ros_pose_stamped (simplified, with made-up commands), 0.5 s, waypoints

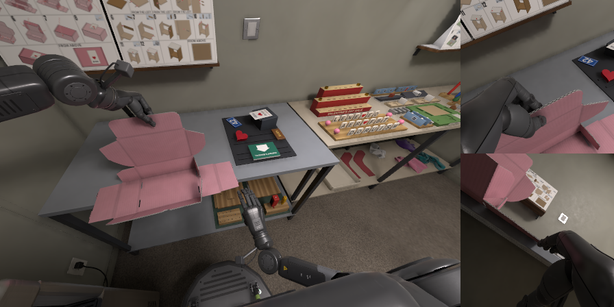R 370 -134 744, 86 11 -50, 49 6 87, 96, tips 15 -12 123, 21 104 125, 4 107 125, -13 107 122, -28 104 103. L 562 146 1080, 1 -35 -94, -100 1 -1, 0, tips 16 -38 124, 22 -50 126, 4 -50 123, -13 -49 121, -27 -47 108. Base. Head -12 44. Camera 91 -16 1381, 67 -15 -73, -21 -98 1
right_pose: {position: {x: 0.3697, y: -0.1343, z: 0.7439}, orientation: {x: 0.575, y: 0.647, z: 0.376, w: 0.331}}
right_gripper: {position: 0.0960}
right_thumb: {thumb_x: 0.0151, thumb_y: -0.0121, thumb_z: 0.1229}
right_index: {index_x: 0.0211, index_y: 0.1043, index_z: 0.1247}
right_middle: {middle_x: 0.0037, middle_y: 0.1067, middle_z: 0.1249}
right_ring: {ring_x: -0.0126, ring_y: 0.1070, ring_z: 0.1218}
right_little: {little_x: -0.0280, little_y: 0.1036, little_z: 0.1027}
left_pose: {position: {x: 0.5618, y: 0.1458, z: 1.0798}, orientation: {x: 0.693, y: -0.699, z: 0.128, w: 0.123}}
left_gripper: {position: 0.0000}
left_thumb: {thumb_x: 0.0156, thumb_y: -0.0382, thumb_z: 0.1242}
left_index: {index_x: 0.0217, index_y: -0.0500, index_z: 0.1256}
left_middle: {middle_x: 0.0035, middle_y: -0.0499, middle_z: 0.1233}
left_ring: {ring_x: -0.0125, ring_y: -0.0488, ring_z: 0.1215}
left_little: {little_x: -0.0266, little_y: -0.0474, little_z: 0.1082}
base: {forward: 0.0000, left: 0.0000, turn_left: 0.000}
head: {pan: -0.209, tilt: 0.777}

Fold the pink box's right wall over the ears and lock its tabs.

right_pose: {position: {x: 0.3654, y: -0.1292, z: 0.7231}, orientation: {x: 0.538, y: 0.668, z: 0.400, w: 0.323}}
right_thumb: {thumb_x: 0.0151, thumb_y: -0.0122, thumb_z: 0.1228}
right_index: {index_x: 0.0212, index_y: 0.1065, index_z: 0.1236}
right_middle: {middle_x: 0.0040, middle_y: 0.1063, middle_z: 0.1253}
right_ring: {ring_x: -0.0126, ring_y: 0.1065, ring_z: 0.1218}
right_little: {little_x: -0.0283, little_y: 0.1051, little_z: 0.1022}
left_pose: {position: {x: 0.5616, y: 0.1452, z: 1.0751}, orientation: {x: 0.692, y: -0.700, z: 0.125, w: 0.124}}
left_thumb: {thumb_x: 0.0186, thumb_y: -0.0743, thumb_z: 0.1052}
left_index: {index_x: 0.0180, index_y: -0.0280, index_z: 0.1145}
left_middle: {middle_x: 0.0041, middle_y: -0.0452, middle_z: 0.1213}
left_ring: {ring_x: -0.0119, ring_y: -0.0456, ring_z: 0.1200}
left_little: {little_x: -0.0268, little_y: -0.0469, little_z: 0.1085}
